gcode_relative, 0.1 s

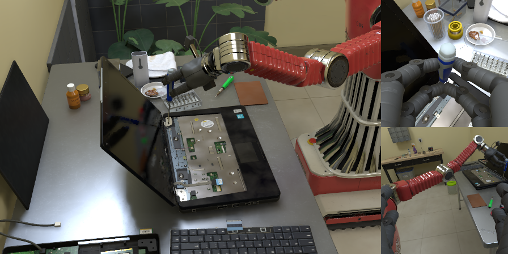R 392 -114 1068, 6 99 -12, 99 -8 -13, 126, tips 18 -74 147, 18 74 147, -18 74 147, -18 -74 147. L 817 434 895, 58 -50 -65, -74 -65 -15, 12, tips 19 15 146, 18 -13 144, -18 -5 145, -18 4 145. Camera 861 1524 1582, -6 -80 -60, -100 10 -3

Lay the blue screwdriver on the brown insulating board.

T2 G91 G1 X-0.1 Y0.3 Z2.3 A0.2 B-0.1 C0.5 S0.0
T2 M100 (thumb) 0.1 -1.0 -1.9
